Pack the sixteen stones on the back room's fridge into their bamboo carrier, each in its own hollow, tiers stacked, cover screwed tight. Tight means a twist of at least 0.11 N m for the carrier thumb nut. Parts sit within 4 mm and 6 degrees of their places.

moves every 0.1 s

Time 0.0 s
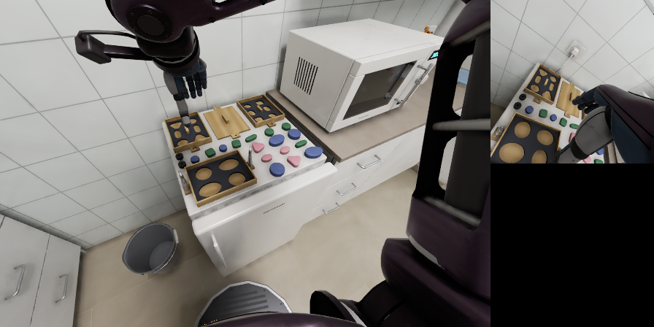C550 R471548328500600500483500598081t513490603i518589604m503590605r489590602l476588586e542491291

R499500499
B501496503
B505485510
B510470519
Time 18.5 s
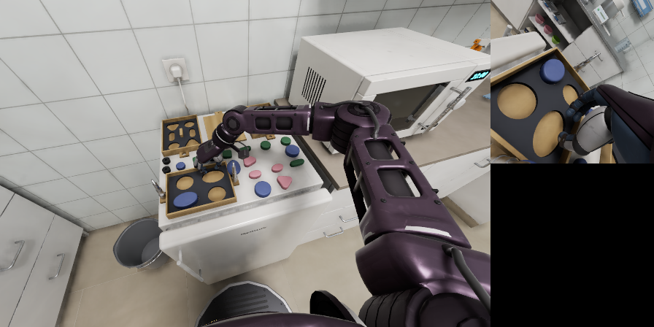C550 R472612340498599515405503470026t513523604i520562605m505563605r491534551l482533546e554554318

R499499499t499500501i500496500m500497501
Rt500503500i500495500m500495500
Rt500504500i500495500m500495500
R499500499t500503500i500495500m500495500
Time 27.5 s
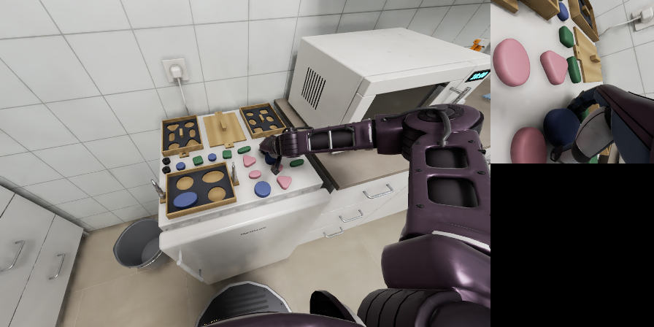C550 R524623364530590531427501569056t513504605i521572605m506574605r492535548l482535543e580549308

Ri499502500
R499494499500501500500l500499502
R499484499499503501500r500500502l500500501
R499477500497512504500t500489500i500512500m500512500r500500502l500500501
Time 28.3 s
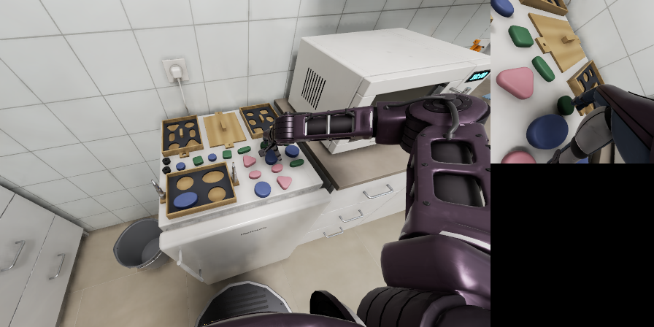C550 R524614364523597508467500594081t513491604i520587605m506587606r492534555l482533550e578545309

R502487500498543517500l500500501e495501503
R502491499500537515500e496500502
R501498499501529512500
R501503499501518507500
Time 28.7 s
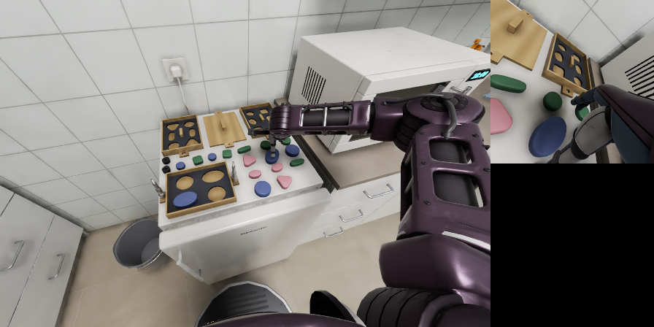C550 R525610364503600499518500598081t513491604i520587605m506587605r492534555l482533550e577545310

R500502499501508503500
hold
hold
hold
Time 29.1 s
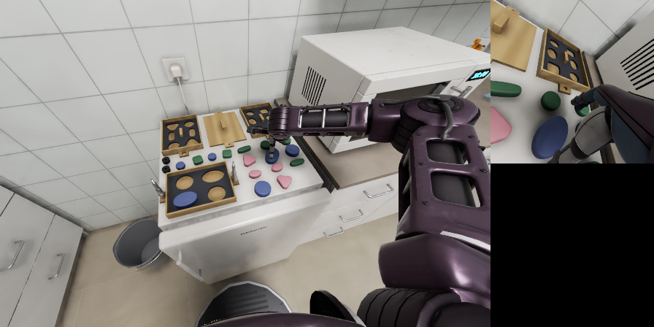C550 R525610364500600500525500597081t513491604i520587605m506587605r492534555l482533550e577546310

R500507499500506500500e493500504
R500516499500512500500e487499507
R499523499500512500500
R499523499500508500500t500507501i500496500m500496500
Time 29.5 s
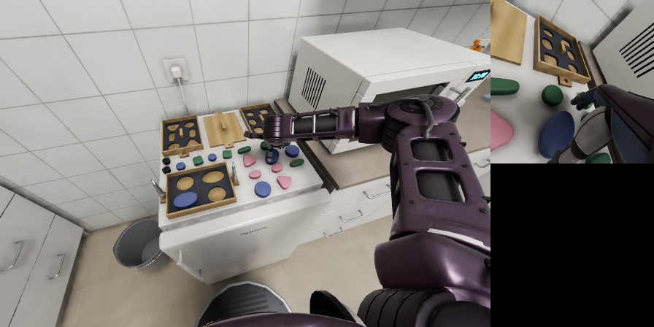C550 R525618364500600500537500593081t513491604i520587605m506587605r492534555l482533550e573548312

R499519499500505500500
R500512499t500506500i500496500m500496500
R499506499t500504500i500495500m500495500
Rt500502500i500495500
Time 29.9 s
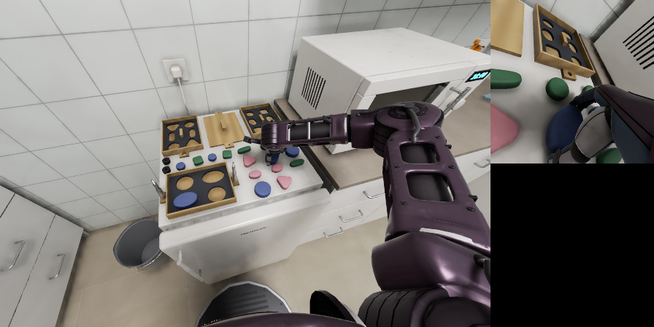C550 R525623364500600500540500592070t513498604i520581605m505581605r492534555l482533550e571551313

Rt500499500i500495500m500495500
Rt500503501i500499501m500499500
Rt500511501i500497501m500498500r500500499l500500499
Rt501518501i500495501m500496500r500500497l501500498
Rt501519501i500493501m500494500
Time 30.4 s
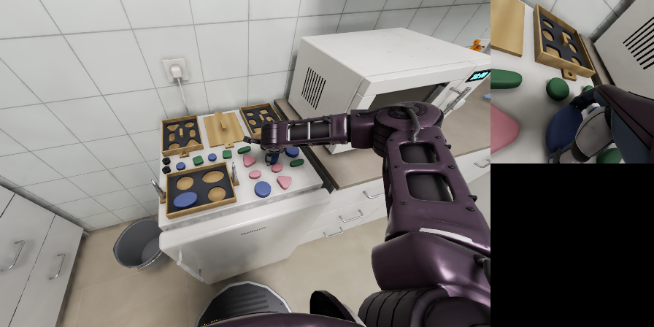C550 R525623364500600500540500592068t512500605i520580606m505580605r492534554l482533550e571551313

Rt501516501i499492501m500492500l501500498
Rr500500498l501500498
R498493498500498500500t501515500i499491500r500500498
R495482497500494500500r500500498l500500498
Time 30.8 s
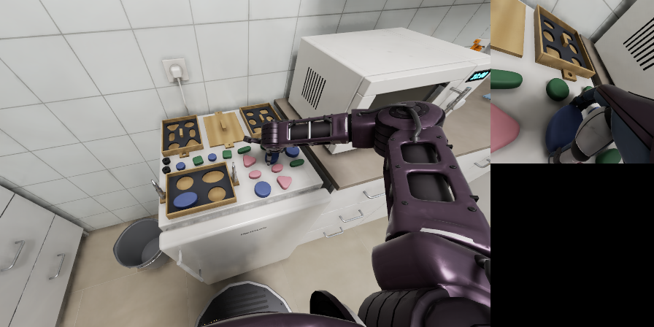C550 R525621363500600500538501592067t513500605i520580606m505580605r492534551l483533547e571551312

R485472493500484500500e507482496
R472468487500470500500i499492501r500500498l500500498e507478495
R463472483500459500500
R460479482500454500500
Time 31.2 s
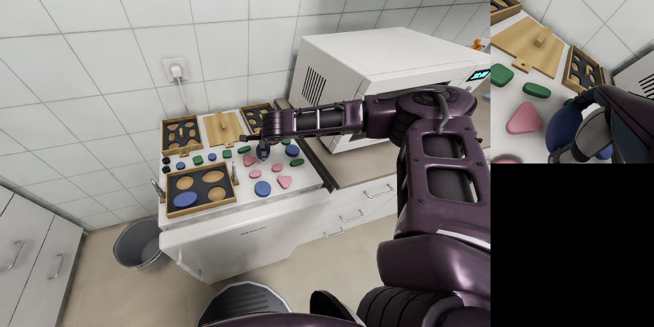C550 R514610359500600499496501600067t513500605i520580605m505580606r492534549l483533545e574543311

R461486483499453500500r500501498l500501499
R462490483499452500500e497489500
R462493483499452500500
R462494483499452500500
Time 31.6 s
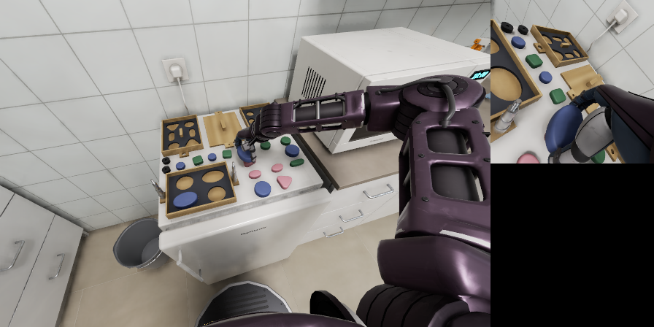C550 R499607352502600498435502576067t513500605i520580605m505580606r492534548l482534544e573540311

R462497483500453500500r499501499l500501499
R460500483500452500500
R458505482500453500500
R456509481499454500500
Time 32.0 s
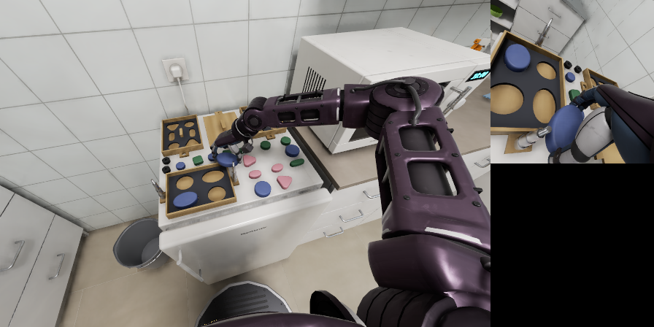C550 R483608345504600500402503521067t513500605i520580605m505580606r491535547l482535543e564542315

R460512482499460501500
R469513485500472501500
R481511490500484500500
R491505495500493500500t499515501r500501500
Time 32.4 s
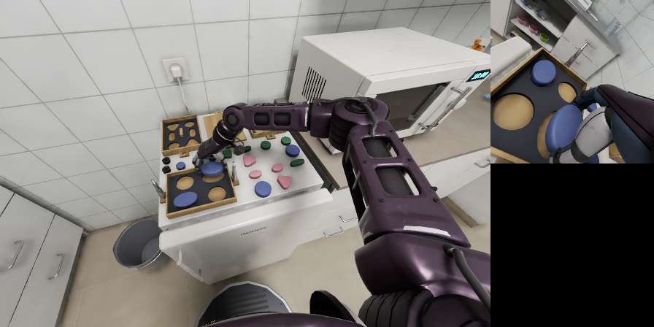C550 R472612340503600500401503486067t513500605i520580605m505580606r491535547l482535543e552552318

hold
hold
hold
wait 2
R499507499501491500500
